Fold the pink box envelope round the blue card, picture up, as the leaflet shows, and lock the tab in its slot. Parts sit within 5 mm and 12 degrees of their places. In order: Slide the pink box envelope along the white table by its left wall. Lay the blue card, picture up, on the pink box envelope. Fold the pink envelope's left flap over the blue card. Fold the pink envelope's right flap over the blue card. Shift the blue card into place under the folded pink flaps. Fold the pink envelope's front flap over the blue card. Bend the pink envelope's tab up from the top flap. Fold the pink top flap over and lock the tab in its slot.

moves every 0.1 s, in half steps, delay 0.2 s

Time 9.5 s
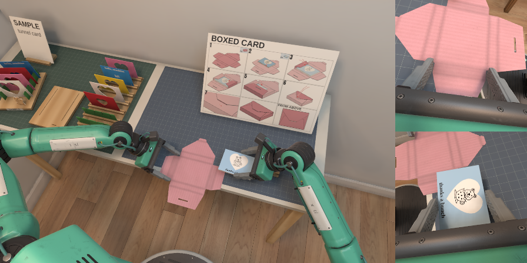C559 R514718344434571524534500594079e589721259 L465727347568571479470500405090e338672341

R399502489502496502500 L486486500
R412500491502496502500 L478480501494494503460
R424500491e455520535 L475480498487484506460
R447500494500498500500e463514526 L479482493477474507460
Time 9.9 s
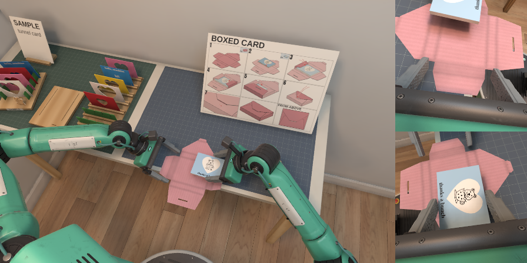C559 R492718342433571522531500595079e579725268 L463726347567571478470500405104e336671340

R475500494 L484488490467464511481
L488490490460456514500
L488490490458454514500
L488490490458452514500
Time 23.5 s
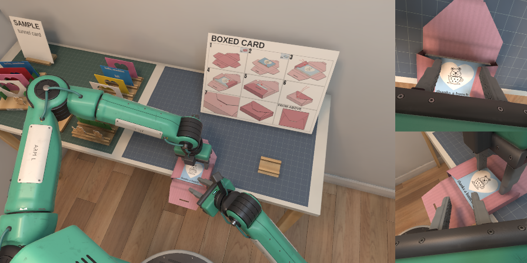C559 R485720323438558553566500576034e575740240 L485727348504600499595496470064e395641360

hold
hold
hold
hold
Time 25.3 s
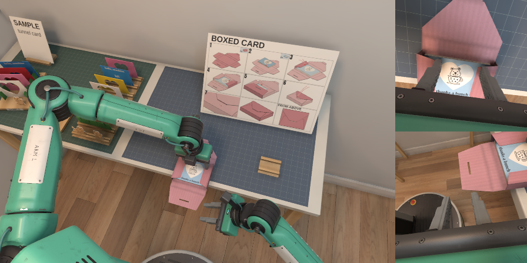C559 R488728305424562521527501596034e588730229 L485727348503600499595496469064e396641360

R473514536501500504500
R485504524
R495500507
R500498500
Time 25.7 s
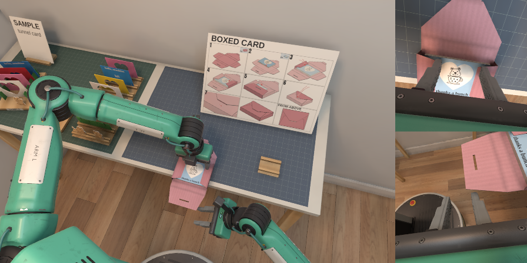C559 R483735308423560521526501596034e583734232 L486727348504600499595496469064e396641360

hold
R500496498
R492468497502502502500
R481432497503506504500
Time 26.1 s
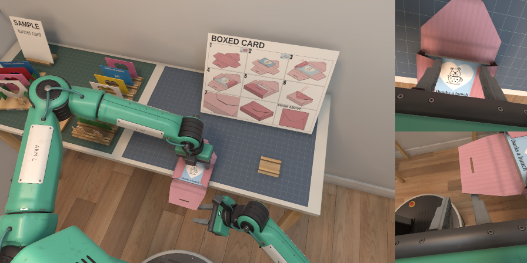C559 R483735308423560521527501596034e583734232 L486727348504600499595496469064e396642360

R481420511502514502500
R490428530502520500500
R499442549500524500500
R505454560500526502500
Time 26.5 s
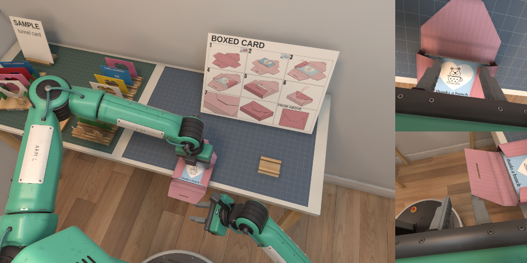C559 R481722310424559527533500594034e581735241 L486727348504600499595496469064e396642360

R509470561502522498500
R515484558503514495500
R517502550507502495500
R520516538512490496500
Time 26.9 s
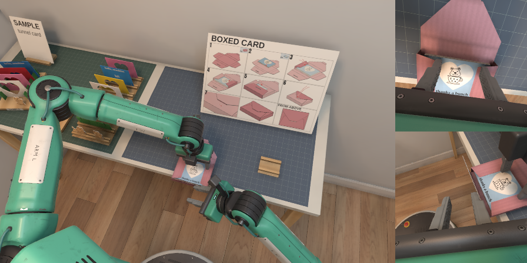C559 R482714322430560539548499588034e578734252 L486727348504600499595496469064e396642360

R519528521511476494500
R520532509511466492500
R513530506511468492500e514490498
R505524507509474495500
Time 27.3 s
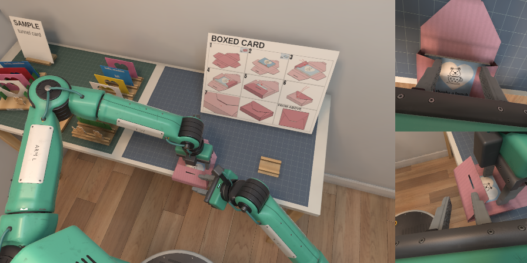C559 R486718329428559536538491592034e582731251 L486727348504600499595496469064e396642360

R503516510506484497500
R504510514502492498500
R504508512 L498494500503500506500
R501508506 L497470505503500508482
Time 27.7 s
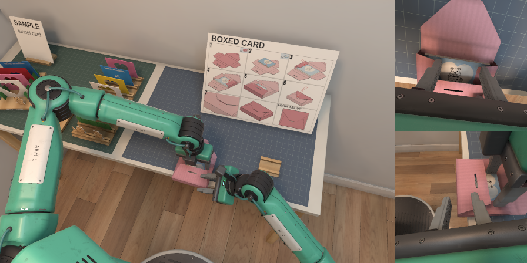C559 R488722331425560527522484596034e582731252 L486727348504600499595496469064e396642360

L500466512
R498502498500500500500 L503478520501500504500
R498502498 L508496539
L515504558
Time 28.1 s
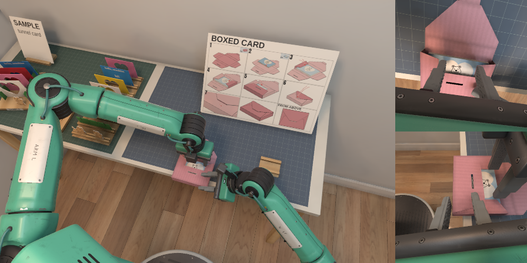C559 R488723332425560527521484596034e582731253 L486722350501600500595499469046e397639360

L519508572
L521508576e523516503
L519508572e527516502
L515506562e520514501
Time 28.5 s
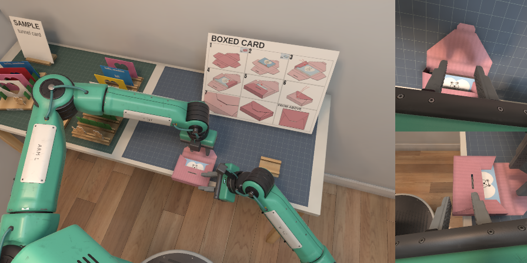C559 R488723332424560527521484596034e582731252 L490723363499600499595500469046e401642360

L510504539
L504500516
hold
hold
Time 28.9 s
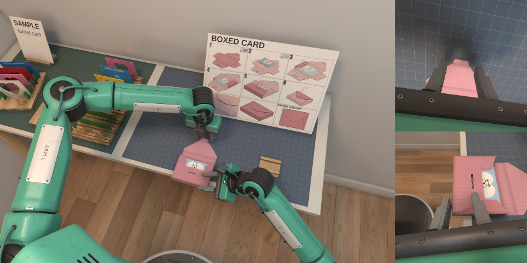C559 R488723332424560527521484596034e582731252 L493724374499600499595500469046e404644360

hold
hold
hold
L496498501
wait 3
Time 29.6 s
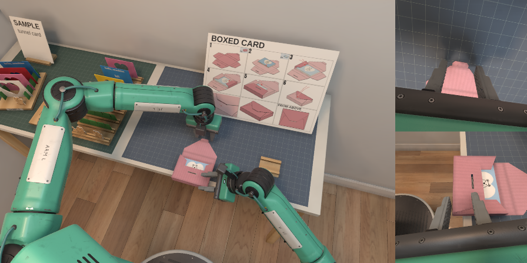C559 R488723332424560527521484596034e582731252 L493724374500600500595500469046e404644360

R498502498 L500514500500500500496
R498504498 L500528502502502500500
L500530502
L500520500
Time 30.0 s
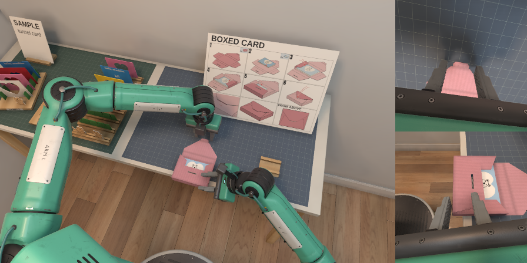C559 R488723332424560527521484596034e582731252 L493726375500600500595500469042e404645361

hold
L500506498500500500484
hold
hold
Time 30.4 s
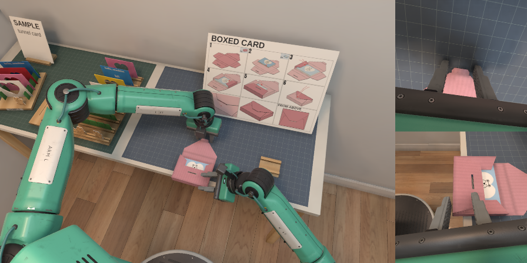C559 R488723332424560527521484596034e582731252 L493729375500600500595500468032e405646361

hold
L496506499500500500496
hold
hold
hold
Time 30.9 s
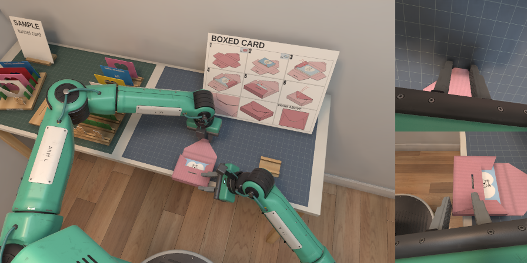C559 R488723332424560527521484596034e582731252 L493729375500600500595500468029e405647361

L498500498
L498494498
L498490498
L498490498
hold
L500496500500500500510
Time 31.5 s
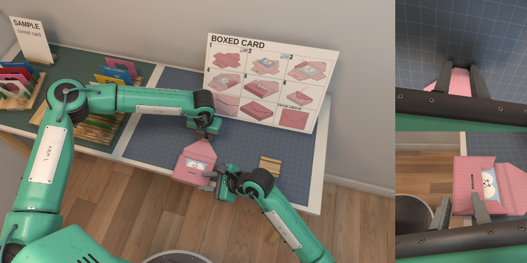C559 R488723332424560527521484596034e582731252 L493728375500600500595500468029e404646361

L500496500500500500507
L498498498
L498504498
L498510498
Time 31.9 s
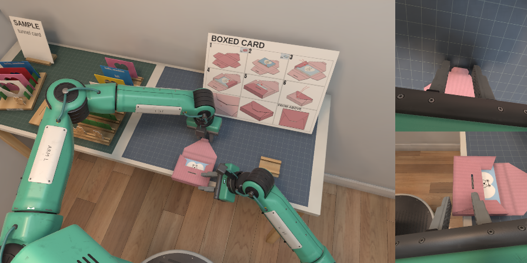C559 R488723332424560527521484596034e582731252 L493728375500600500595500468036e404646361

hold
L500502500500500500486
hold
hold
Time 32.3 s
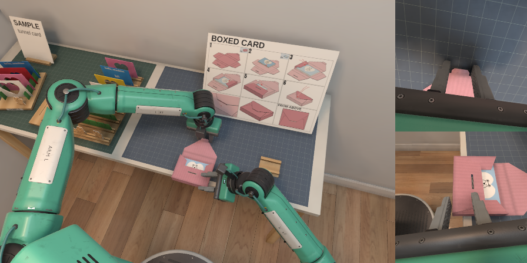C559 R488723332424560527521484596034e582731252 L493729375500600500595500468029e405647361

hold
L498500500504498499492
L500498500517500493500
L498494500535498489500
L498492502554498484500
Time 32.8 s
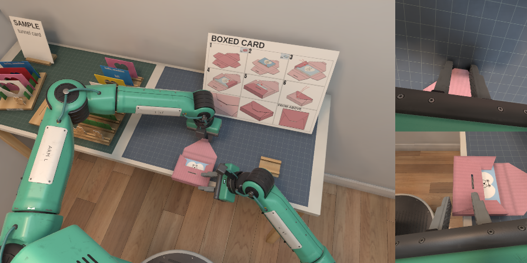C559 R488723332424560527521484596034e582731252 L493729375502600505595500468029e404645361

L498490500568500480500
L497488496575502477500
L499488492575502477500
L499490494562502481500
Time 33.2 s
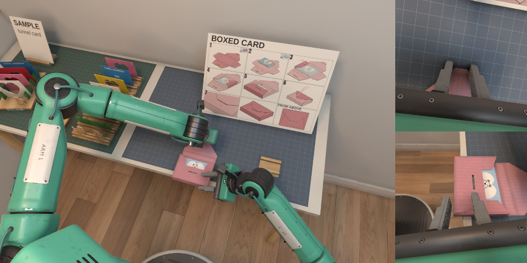C559 R488723332424560527521484596034e582731252 L493728375515586549595500469029e402637359

L501492496544502485500
L500494498523500493500
L500496498510500497500
L500498498502500500500
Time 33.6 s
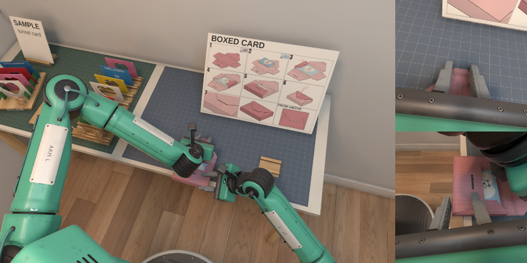C559 R488723332424560527521484596034e582731252 L493727374525563574595500469029e406641360

hold
hold
L498498498
L498498498500500500511
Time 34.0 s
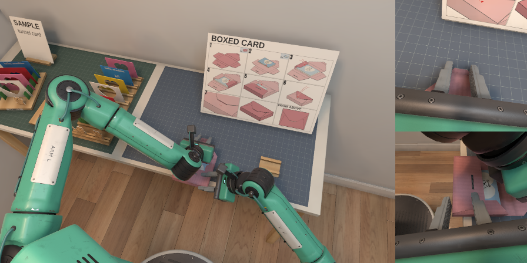C559 R488723332424560527521484596034e582731252 L493727374525562574595500468029e406641360

R500506498
R500508498 L498500500494500503500
L501502510468500513500e491474495
L505504518438500521500e481470495
L509504519423500524500e478512503
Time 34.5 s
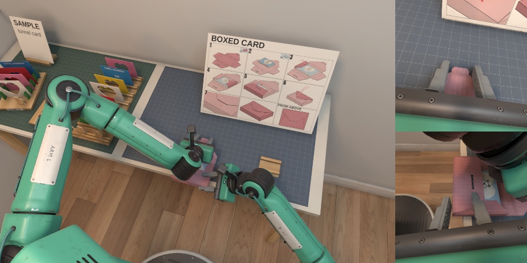C559 R488723332424559527521483596035e582731252 L493727374524566572595501468040e405639360

R498508498 L506506515419500524460e487538508
L501510508425500523500e515548508
L500506498434500520500e531544506
L498506488455502513500
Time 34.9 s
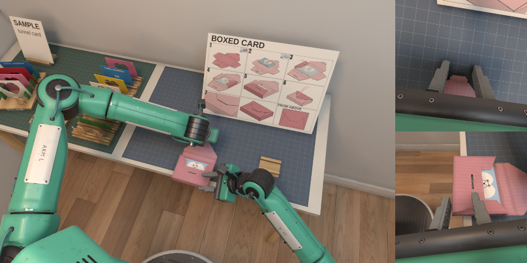C559 R488723332424559527521483596035e582731252 L494728379509596527595500469023e403643360

L496502488479502505500
L494500489494500503500
L497496490
L497494492
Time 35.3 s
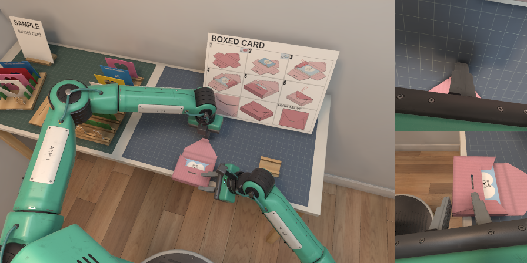C559 R488723332424559527521483596035e582731252 L494729377501600500595500468000e406648361

L497492492
L495492491
L494494487
L494498485
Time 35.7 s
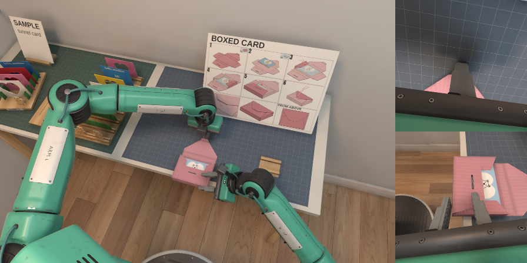C559 R488723332424559527521483596035e582731252 L494728376500600501595500468000e405647361

L494504487
L495506491
L497508492
L497506496
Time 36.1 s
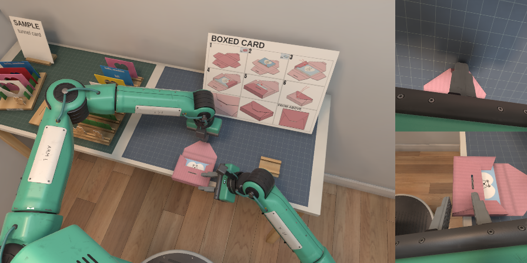C559 R488723332424559527521483596035e582731252 L493728373500600501595500468000e404646361

hold
hold
hold
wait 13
L500504498498500500500
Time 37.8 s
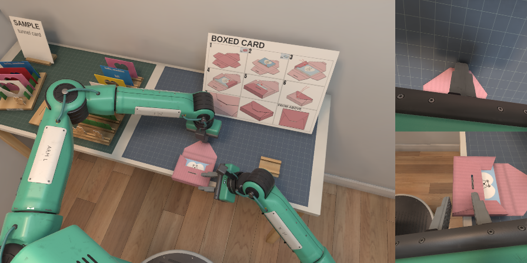C559 R488723332424559527521483596035e582731252 L493729373500600501595500468000e404647361

L499500496488500504500
L497498494479500507540
L497498496484500504540
L500498498494500501540
L500496498500500500525
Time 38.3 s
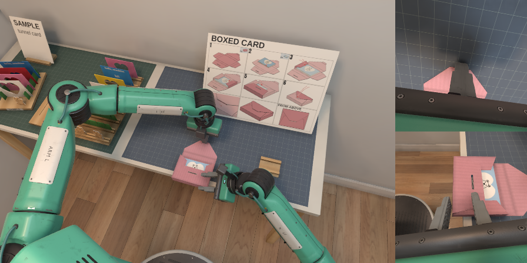C559 R488723332424559527521483596035e582731252 L492729372497600491595500468014e406649361

L500498500500500500500
hold
L498500500500500500472
L498498498
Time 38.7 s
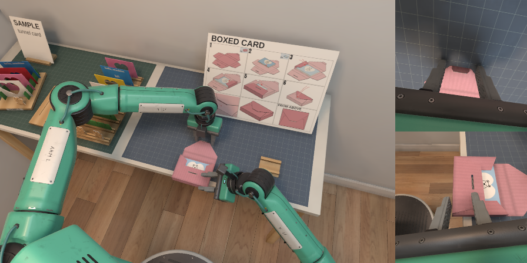C559 R488723332424559527521483596035e582731252 L493729372497599490595500468050e406649361

hold
hold
hold
L500498498500500500492
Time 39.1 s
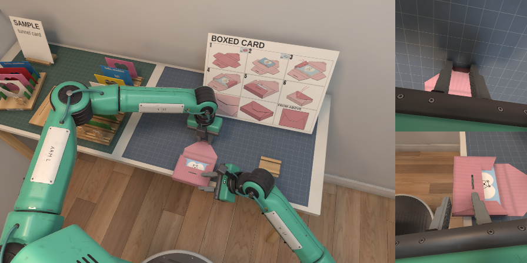C559 R488723332424559527521483596035e582731252 L493729372497599490595500468029e406649361

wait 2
R501504506496498499500 L499498506
R504502514 L500498514500498500500
R507502521498498498500 L501498522502498500500
R508502525498496498500 L504498526504496499500
R510502525 L502496526506496499500
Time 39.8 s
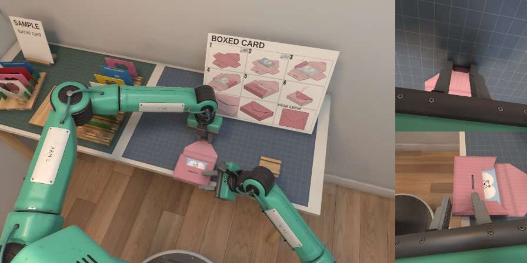C559 R489723334424560526520484597034e582730254 L493729374497599490595500469029e406649361

R507502523500496498500 L501492522510496497500
R504502516 L500478512529498492500
R501504508 L498464502552500484500
R500504500 L494450487572500479500
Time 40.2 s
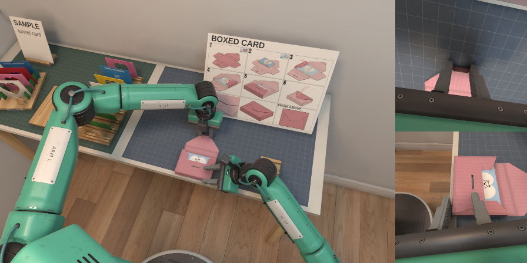C559 R491723339423560523517484597034e581729258 L494728379499600496596500472029e405647361

L490446475582500478500
L491448465582502478500
L490454461576502479500
L491464465558502483500
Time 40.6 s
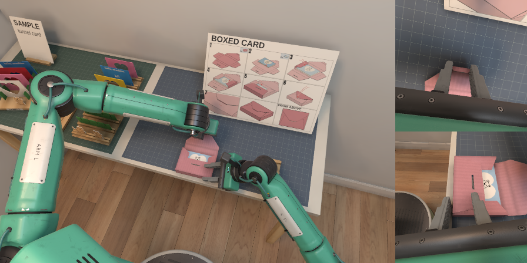C559 R491723340423560523517484597034e581729258 L492718376514587547596500472029e400631358

L494476471541500488500
R500502500 L495486482521500495500e522496497
Le510496499
R500500500 L500496498
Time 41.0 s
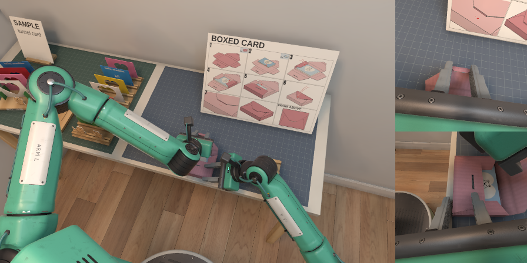C559 R491723340423560523517484597034e581729258 L491712369523561576596500471029e404629357

R498500502
hold
R498502500
L501502504
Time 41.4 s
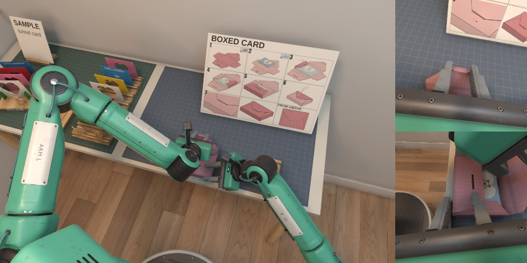C559 R491723340424560523517484597034e581729258 L491711369523560577596500471029e405629357

R500504500 L501506510500500500515
hold
L498502502
hold
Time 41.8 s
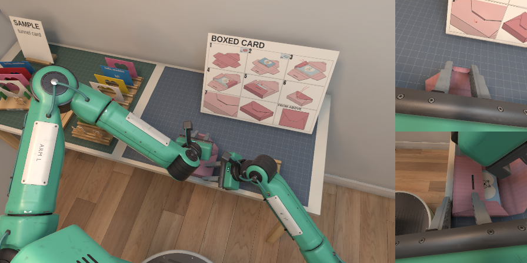C559 R491723341423560523517484597035e581729258 L491712371523560577596500471041e405630357

hold
hold
R500506498 L473500506463504483460
R500508498 L449502514430510466460e320518496
R496508499498500498500 L448510528422514463460e320524486
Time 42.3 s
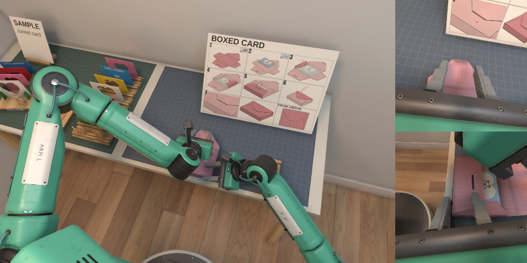C559 R491723341423560523517484597035e581729258 L491712370524562575596499471044e398630358

L469522535431518468480e368546485
L485528539437520473500e402582492
L491536534440524475500e425620497
L492546529442528474500e453644499
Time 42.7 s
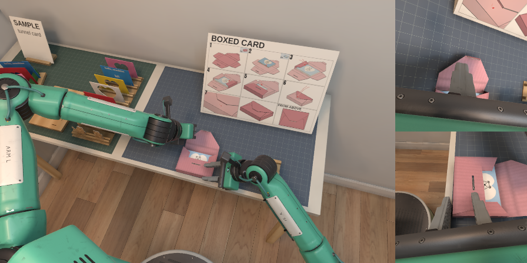C559 R491723341423560524517484597034e581729258 L483716377546583532588461472000e368640356

R498508498 L497548519448528475500e486634500
L507536505463524481500e510592502
L517524493478516487500
L529512488489508492500
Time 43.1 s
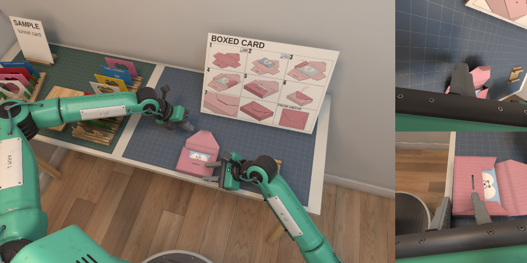C559 R491723341423560523517484597035e581729258 L482725383562578489575437478000e363665355

L530496483495504491500
L525472476495502479500
L513456468492500471500
L504450459492498471500
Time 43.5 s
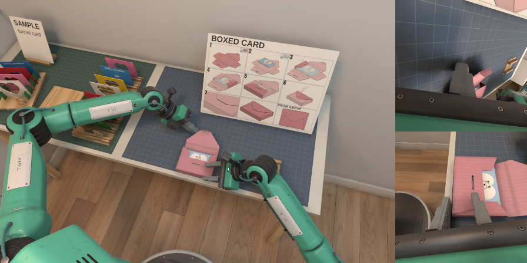C559 R491723341423559523517484597035e581729258 L487726380567571479568430479000e365671355

L499450452495498479500
L498458444503494492500
L495470442510488502500
L496484444520480509500
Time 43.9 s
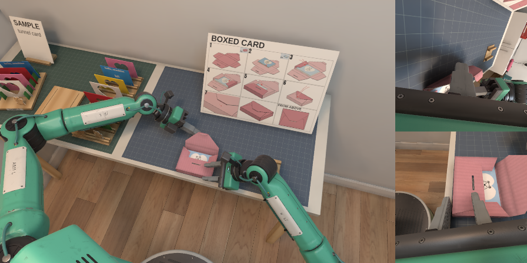C559 R491723341423559523517484597035e581729258 L488716372579557477555418483000e356672352

L493494451524476513500
L494500458524476511500
L493506469524478509500
Re496500503 L494510473524478509500e504518501
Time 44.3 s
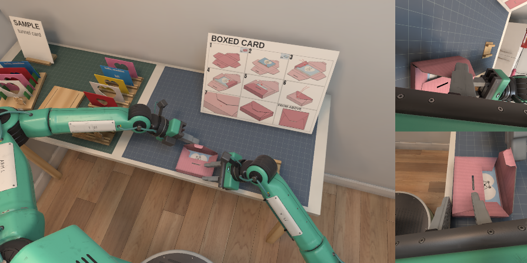C559 R491723341423559524517483597035e581729258 L486713361577564497562424480000e354655352

Re496500503 L495510477523478507500e502560502
L492516475529476508500e510582502
L489520469536472511500e527586506
L489518467533474505500e533566507
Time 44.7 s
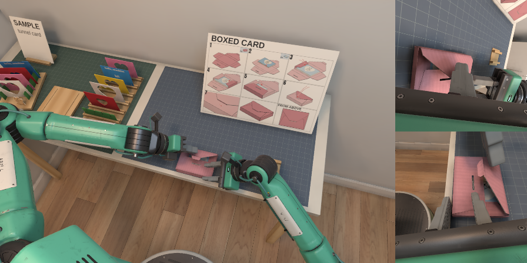C559 R491723341423559523517484597035e581729258 L485716355572567520570432478000e355664352

L492514471522482501500e523548505
L495510481510492499500
L499506494
hold
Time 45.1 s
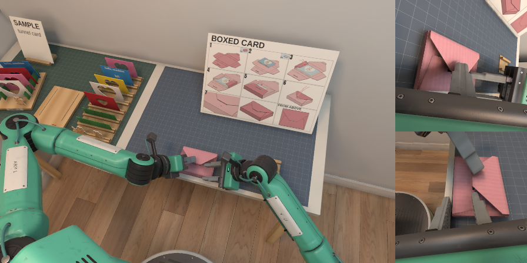C559 R491723341423559524517484597035e581729258 L483719349565563544575439477000e360675353

hold
hold
hold
hold
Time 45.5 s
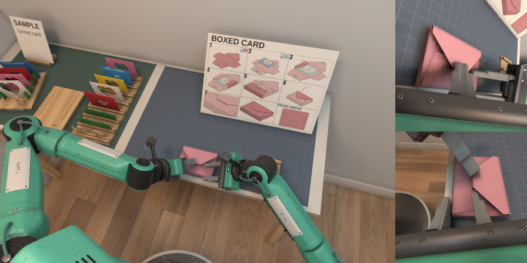C559 R491723341423559524517484597035e581729258 L483720349565562544575438477000e360676353

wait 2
L503500504
L503500506
hold
L500498500
